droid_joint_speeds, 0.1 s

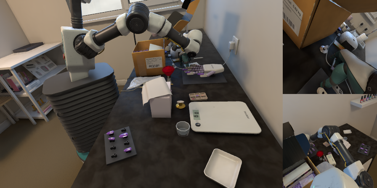R joints -41 137 71 15 56 61, 595 -367 770, 3 -3 -100, 30 95 -2, 63, tips 15 -6 124, 15 100 126, 6 44 74, -10 40 66, -21 39 60. Torso joints 137. Base. Camera -5 -1057 1195, 31 78 -55, 87 -46 -16

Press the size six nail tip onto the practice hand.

[0.15, -0.10, 0.23, -0.15, -0.13, 0.04, 0.36, 0.000, 0.000, 0.000, 0.000, 0.000, 0.000, 0.000, 0.000, 0.000, 0.000, 0.000, 0.000, 0.000, 0.000, 0.000, 0.000, 0.000, 0.000, 0.00]
